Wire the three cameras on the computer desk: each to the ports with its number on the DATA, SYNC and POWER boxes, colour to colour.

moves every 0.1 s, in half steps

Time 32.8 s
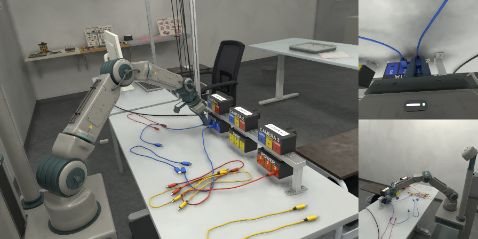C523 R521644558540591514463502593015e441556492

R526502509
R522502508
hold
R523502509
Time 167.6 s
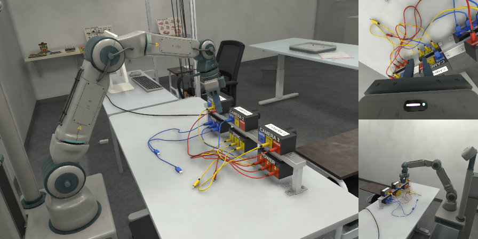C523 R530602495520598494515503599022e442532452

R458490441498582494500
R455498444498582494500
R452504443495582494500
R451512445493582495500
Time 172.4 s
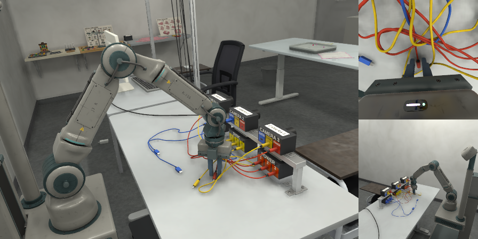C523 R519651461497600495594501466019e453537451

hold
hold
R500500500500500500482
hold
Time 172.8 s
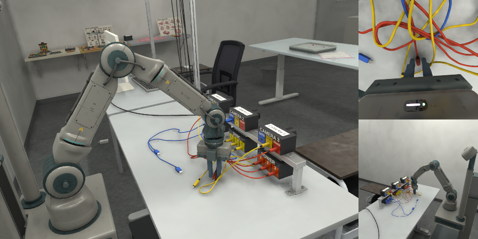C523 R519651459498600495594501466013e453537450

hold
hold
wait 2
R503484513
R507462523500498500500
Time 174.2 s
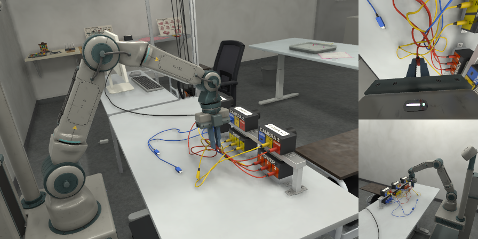C523 R522623465507598483591501541010e442530448

R510442518488422492500
R512444521489422491500
R513446525491424489500
R514452532494422487500
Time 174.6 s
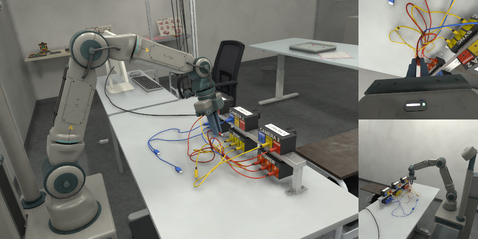C523 R524611470523596484556501583010e435526444

R521466543496422485500
R529484549496422485500
R535502554498422486500
R541516552501424486500
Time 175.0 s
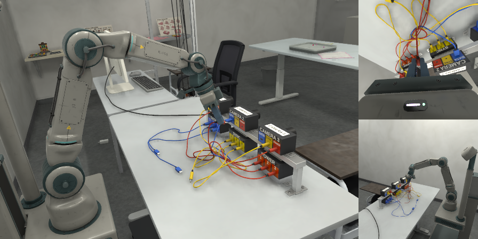C523 R530607479538593498503500600010e433525442

R548530551502432487500
R554542554502442487500
R546552545502464493500
R533552530
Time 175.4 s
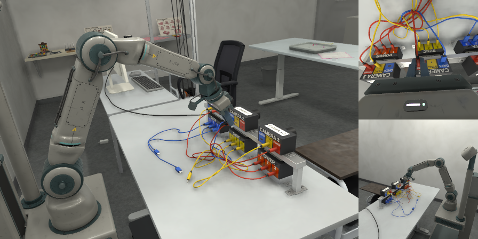C523 R540615489541590516464500593010e443529442

R517540517
R508524506
R501510502
R503504500
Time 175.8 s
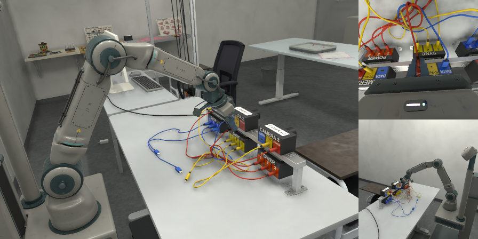C523 R542621492541590516463500593010e447532444

hold
hold
hold
R508500504
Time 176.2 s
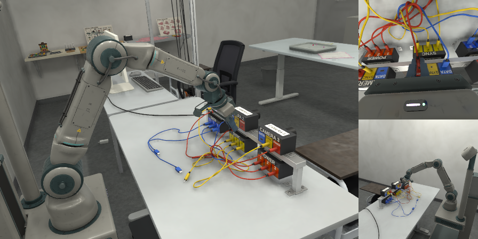C523 R543621492541590516463500593010e448532444

R515500506
R516500507
R512500505e513508497
R510500505500498500500
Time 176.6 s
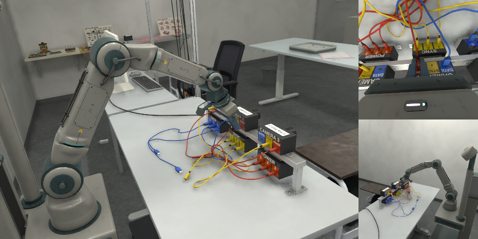C523 R545621493541590516463500593010e450534445

R511500504
R511498504500500500500
R515500506
R519500507
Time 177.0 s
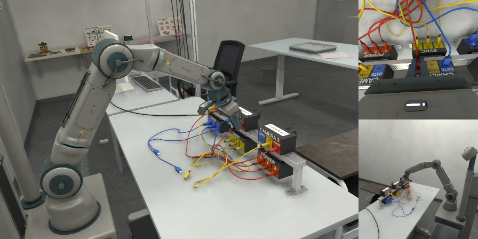C523 R546621493540590516463500593010e452535444

R522502508
R525502511
R527502511
hold
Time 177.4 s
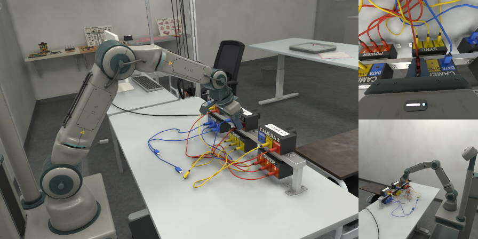C523 R548621494539591515463500593010e453536445

hold
R515500506
R508500504
R503500500
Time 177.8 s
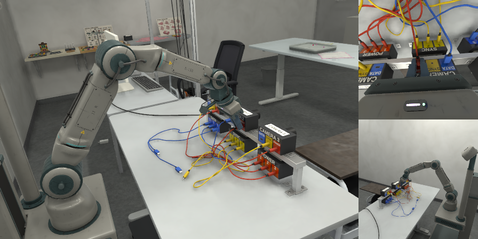C523 R548621494539591516463500593010e453536445

R499500498
hold
R499500498
hold
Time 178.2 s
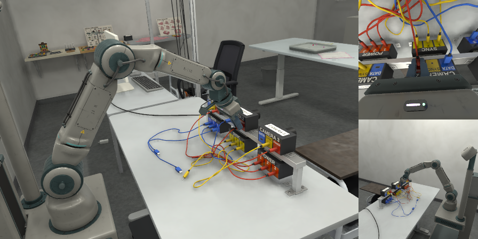C523 R548621494541590517463500593010e452535445

hold
R499498498500500500512
hold
hold
hold
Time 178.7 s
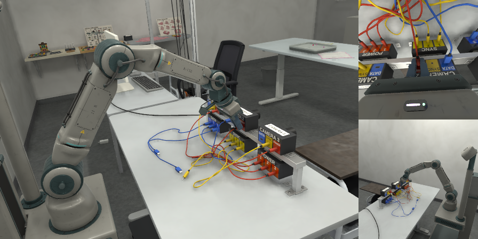C523 R548621494541590517463500593010e452535445

hold
hold
R493488498
R486466496
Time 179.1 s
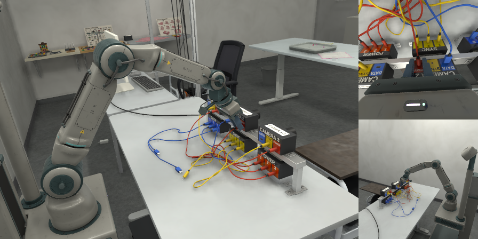C523 R547621494541590516463500593022e451534444

R470446486500508500500
R450438474500524500500
R439446468498544501500
R440460467500564503500
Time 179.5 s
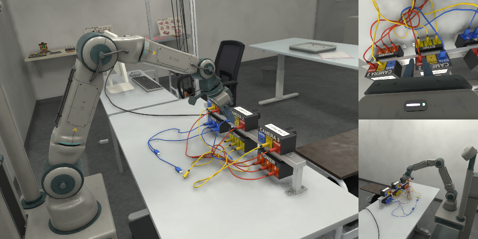C523 R538609489543590510478500598022e440528443

R447476469500574503500
R450482469500578503500
R450484469500578503500
R450488469500578503500
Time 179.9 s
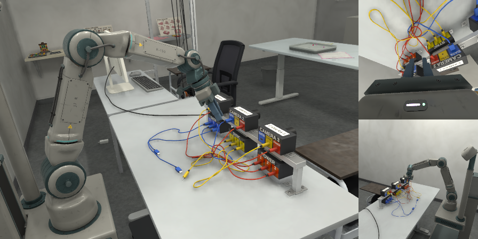C523 R527605483540590487531500595022e431526447

R450494469500578503500
R450500466500578503500
R455512465501578504500
R462524464503578503500
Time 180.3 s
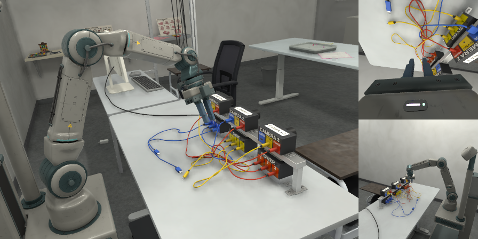C523 R519604477529591470571501570022e430526450

R467536467501578502500
R471544472501578502500
R471546478501578502500
R470544480503578500500
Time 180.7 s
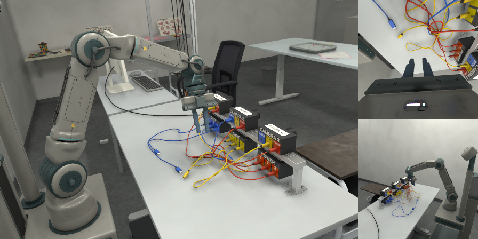C523 R511613470505592460599501515022e435529454

R466542484503576500500
R463542487502576499500
R463544487502576499500
R461546491502578499500
